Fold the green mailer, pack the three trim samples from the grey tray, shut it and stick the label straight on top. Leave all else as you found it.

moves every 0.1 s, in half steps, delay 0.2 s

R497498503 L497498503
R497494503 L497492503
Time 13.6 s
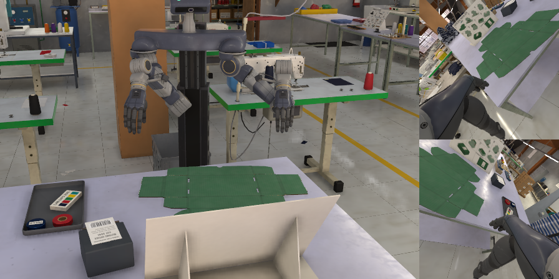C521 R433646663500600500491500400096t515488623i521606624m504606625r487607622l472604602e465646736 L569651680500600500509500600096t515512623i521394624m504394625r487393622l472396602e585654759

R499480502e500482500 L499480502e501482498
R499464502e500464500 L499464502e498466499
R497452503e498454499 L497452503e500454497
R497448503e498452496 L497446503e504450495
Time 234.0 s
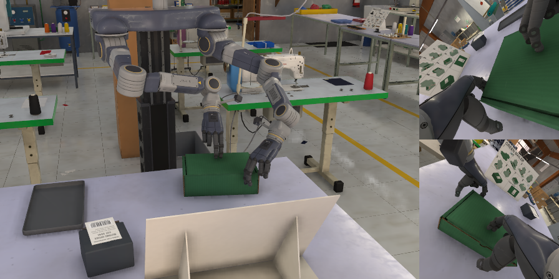C521 R506659629500600500508500400074t515504625i524590626m506595625r490541565l479539559e432593628 L541667593494600493569509571079t515501624i524406625m507406625r491460566l479461559e558598687

R497516503m500495501e503506503 L518418491
L517414496
R496508505t500502500i500498500m500494501 L515420497
R496488502i500499500m500497500 L510452498e498472496
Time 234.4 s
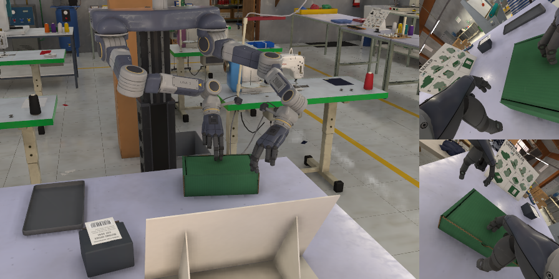C521 R507660629500600498508498400074t515504625i524590626m506594625r490540566l478539559e433593629 L546648589494600493569509571079t515501624i524406625m507406625r491460566l479461559e558590684

R496464499t501509500i499496500m500493500r500500498l501500498 L503484500501498498500
R498446493t501520499i499490500m500490499r500500497l501500497
R498440496t501522498i499488500m500489499r500500497
R497442497t500497500i501500500m500499501r500500502l500500502
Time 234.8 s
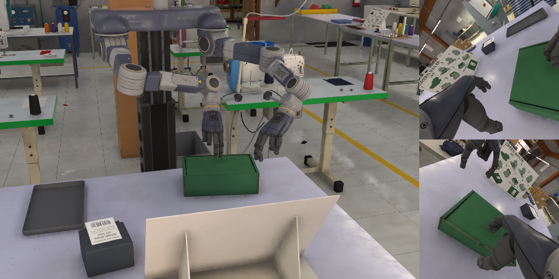C521 R507654628500600500508500400057t516514625i523585626m506586625r490540564l479539558e432590628 L547645588494600494569509572079t515501624i524406625m507406625r491460566l479461559e559586684

R497446497t499487501i501504500m500502501r500500502l500500502e497470495
R498466499r500500502
Rm500501500r500500501l500500501
hold
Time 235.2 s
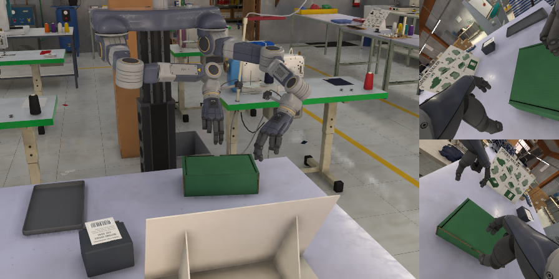C521 R507644628500600500508500400058t515511625i524584626m506584625r490540565l479539559e431585627 L547644589494600494569509572079t515501624i524406625m507406625r491460566l479461559e559585684

hold
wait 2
L495498503
hold
hold
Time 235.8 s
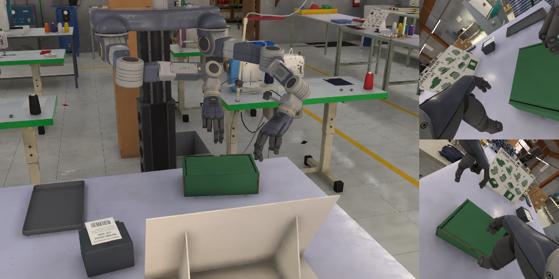C521 R507644628500600500508500400060t515509625i524584626m506584625r490540566l479539559e431585627 L547644589494600494569509572079t515501624i524406625m507406625r491460566l479461559e559585684

hold
Re499518502
Re493552505
Re491574511
Re495582519
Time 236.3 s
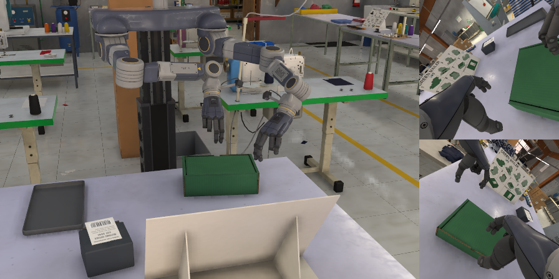C521 R507644628500600500508500400060t515509625i524584626m506584625r490540566l479539559e431590627 L547645589494600494569509572079t515501624i524406625m507406625r491460566l479461559e559586684

Re498578524
Re500572528
Re504568532
Re506564536
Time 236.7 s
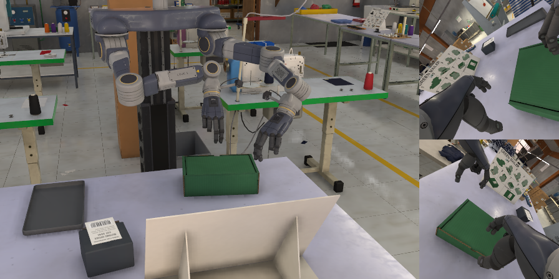C521 R507644628500600500508500400060t515509625i524584626m506584625r490540566l479539559e431607632 L547644589494600494569509572079t515501624i524406625m507406625r491460566l479461559e559585684

Re508560540
Re507544532
hold
hold
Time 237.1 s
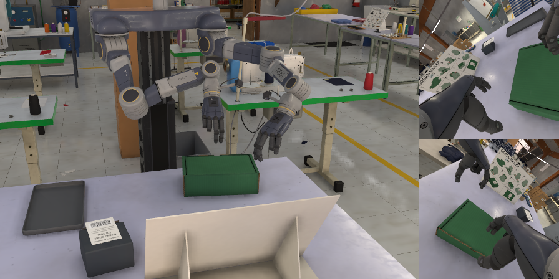C521 R507644628500600500508500400060t515509625i524584626m506584625r490540566l479539559e432619640 L547644589494600494569509572079t515501624i524406625m507406625r491460566l479461559e559586684

hold
hold
R463500472491498498500t500499500m500499500 L495488537505516494500t500494500i500505500m500505500
R431500445483494496500t501504500i500497500m500497500r500500499l500500499 L493476575509532486500t500489500i500509500m500509500
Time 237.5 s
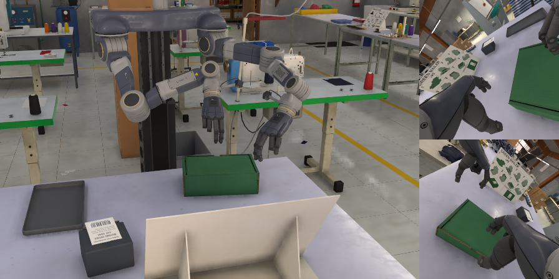C521 R506644627500600499508499400060t515509625i524584626m506584625r490540566l479539559e432619640 L547644590495600494570508571079t515500625i524406625m507406625r491460566l479461559e559586684

R416502435480494493500t500501500r499500500l501500500 L491472589510536482500t500489500i500512500m500512500e533462538
R417502437480494493500t500502500i500496500m500496500l500500501e400520495 L490472590511536483500t500489500i500512500m500512500e524458533
R419502435480494496500t500502500r500500501l500500501 L493474590514538483500t500490500i500512500m500512500e518460528
R422502435480492496500i500497500m500497500 L495476581513536485500t500490500i500512500m500512500
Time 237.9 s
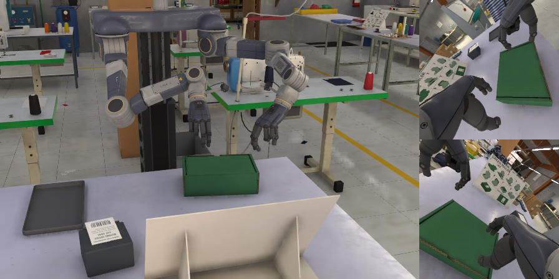C521 R489644612505599484512484402055t515511625i524581626m506581625r490540566l479539560e413625638 L546639608507600502586493550051t515487625i524421625m507421625r491460566l479461559e566578693

R422504435480492496500t500503500e400516523 L496486551508522491500t500491500i500512500m500512500
R421500432478494495500t500503500i500497500m500497500e402508530 Lt500490500i499506500m500505500
R420504434478494495500t500500499i500499500m500499500e406510539 Lt500491500i499505500m500505500
R419506435480494496500t500506499i500495499m500496499r500500499l500500499e410510542 Lt500494498i499505499m500504499
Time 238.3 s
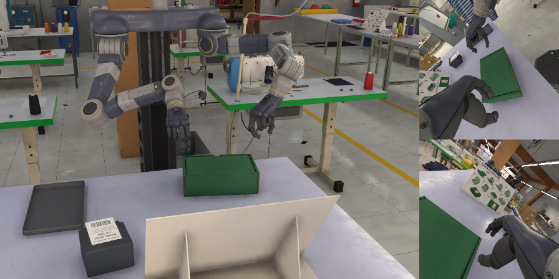C521 R474644598508595471516470406049t515514625i524578626m506578625r490540566l479539560e390628642 L546636617513599504592486537028t515476625i524433626m507433625r491460566l479461559e568573697

R420502434480494496500t500503500i500498500m500498500r500500499e419504544 Lt500498500i500502500m500503500
R420502434481494495500t500505500i500497500m500497500e425500547 L497498503t500494498i500503499m500502499
R419502435480494493500t501512498i499494499m500493499r500501498l501501498e432496547 Lt501487497i500506498m499505498r500500497l501500498
R420502436478494495500t500501500i500499500m500499500r500500501l501500501e440494544 Lt500501500i500499500m500499500r499500500l501500500
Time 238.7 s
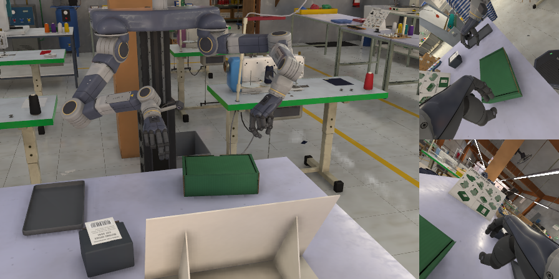C521 R458645583513590458520456412042t515518625i524575625m506575625r490540565l478539559e372629652 L546636617513599505592486537018t515470624i523437625m507436625r491460566l479461559e568573697

R422502435478494495500t500505500i500497500m500497500r499500500l501500500e451494540 Lm500498501l500500501
R423504433478494495500t499499501i500499501m500499501r500500501l500500501e462494536 Lr500500502
R423504433478494495500t500503500i500498500m500498500 Lt500503501
R422502435480494496500t499500500i500498500m500498500
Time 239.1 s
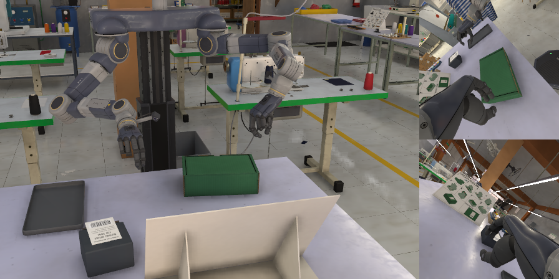C521 R441646567519581445521442422031t515524624i524571625m506571625r490540565l479539559e360628661 L546636617513599505592486537019t515470624i523436625m506436625r490460566l479461560e568573697

R422502435480492493500t500504499i500498499m500498499
R424502435478492495500t500502500i500498500m500498500
R436508434478494495500t500503500m500499500
R451518433481494495500t500508498i500496499m500496499r500500498l500500498
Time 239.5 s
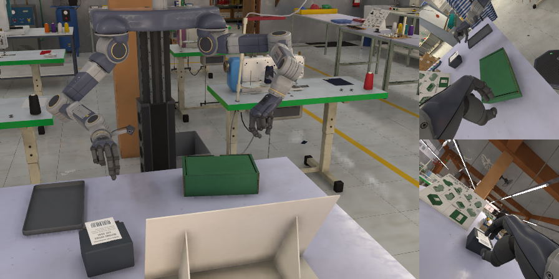C521 R423647552524571434523430433027t515527624i523568625m506568625r490540566l479539559e359630667 L546636617513599505592486537020t515471624i523436625m506436625r490460566l479461560e568573697

R474536434488496498500t500501500i500499500m500499500r499500500l500499500
R495550434t500497501r500500501l500500501
R514560433
R523562438
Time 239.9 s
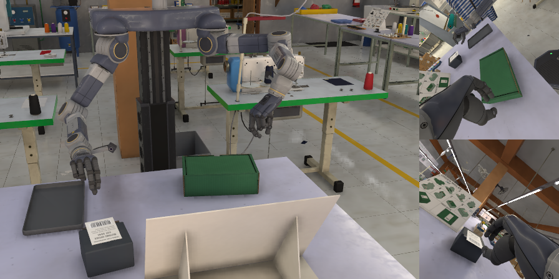C521 R417656534528565429524424440024t515528624i524567625m506567625r490540566l478539559e372636661 L546636617513599505592486537020t515471624i523436625m506436625r490460566l479461560e568573697

R519538464
R510510491
R500494503498502499500
hold
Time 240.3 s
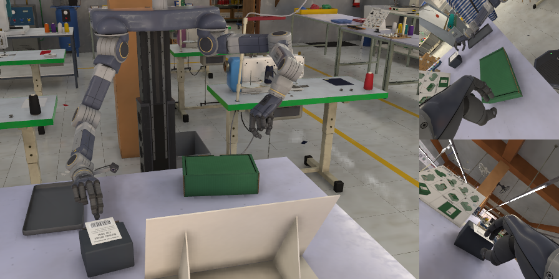C521 R420663527528564429524424440025t515527625i524567625m506567625r490540566l478539560e384636653 L546637617513599505592486537020t515471624i523436625m506436625r490460566l479461560e568573697

hold
hold
hold
R502498501 L502500501
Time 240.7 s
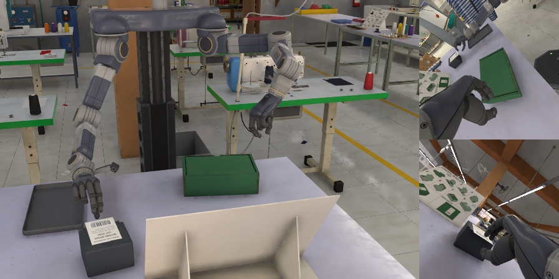C521 R420663527528564429523423440025t515527625i524567625m506567625r490540566l478539560e384636653 L546636617513599505592486537020t515471624i523436625m506436625r490460566l479461560e568573697

R502496501 L502500501
hold
hold
hold
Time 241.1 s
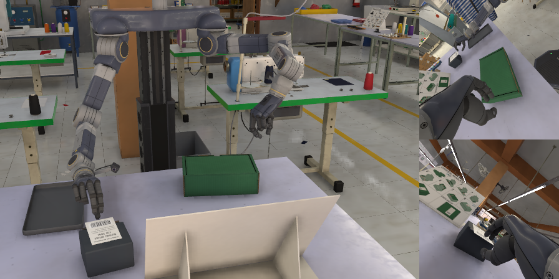C521 R421663527528564429523423440025t515527625i524567625m506567625r490540566l478539560e384636653 L546637617513599505592486537020t515471624i523436625m506436625r490460566l479461560e568573697

R506498484
R513500466t500502500
R518498460t500501500i500499500
R517498464t500503500i500497500m500497500
R511496481t500504499i500499500m500499500r500500499l500500499
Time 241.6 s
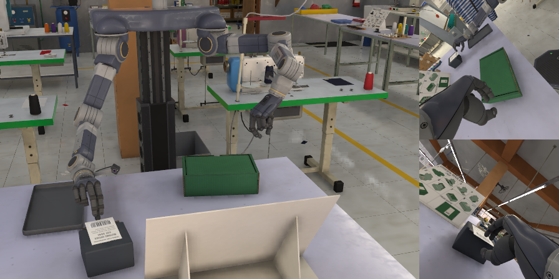C521 R422663522528564429523423440025t515527625i524567625m506567625r490540566l478539560e389632646 L546637617513599505592486537020t515471624i523436625m506436625r490460566l479461560e568573697

R503496497t500501500i500498500m500498500r499500500l501500500
Rt500504499
Rt500502500i500497500m500497500r500500501
Ri500499500m500499500r501500500
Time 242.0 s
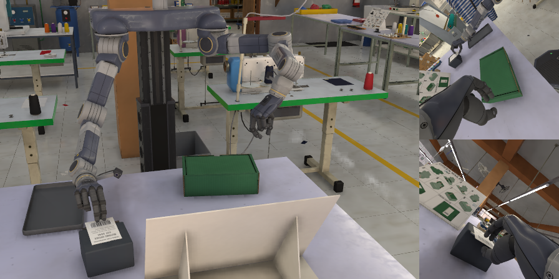C521 R425663518528564429523423440020t515530624i524565625m506565625r490540566l479539559e392629643 L546637617513599505592486537020t515471624i523436625m506436625r490460566l479461560e568573697

Rt500506498i500497499m500497499r500500498l500500498
Rt499500500i500499500m501500500r500500499l500499500
Rt500504499i500498499m500498499r500500499l500500499
Rt500496501i500501500m500501500r500500501l500500501
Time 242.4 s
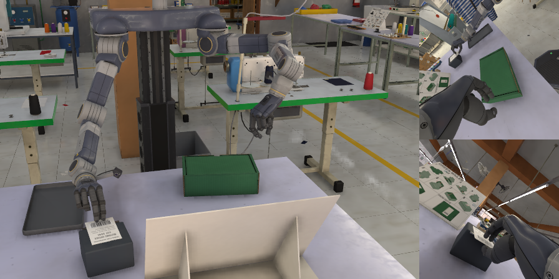C521 R424663518528564429523423440012t515535623i524562625m506562625r490540565l479539559e392629643 L546637617513599505592486537020t515471624i523436625m506436625r490460566l479461560e568573697

R499498504t500502500i500499500m500498500r499500500l500501500
Rt501507498i499497499m500496499r500500497l500501498
Rt501512496i499494498m500494498l501500497
Rt500496501i500502501m500502501r500500501l501499501
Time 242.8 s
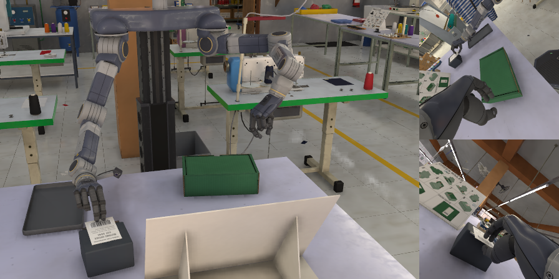C521 R424663518528564428523423440009t515537623i523560624m506560624r490540565l478540559e392629643 L546637617513599505592486537020t515471624i523436625m506436625r490460566l479461560e568573697

Rt500497501i500502501m500501501r500500502l500499502
Rt500503500i500499500m500498500r500501499l500500499
Rt501510497i500496499m500495498r500500497
Ri500496499r500500497l501501497
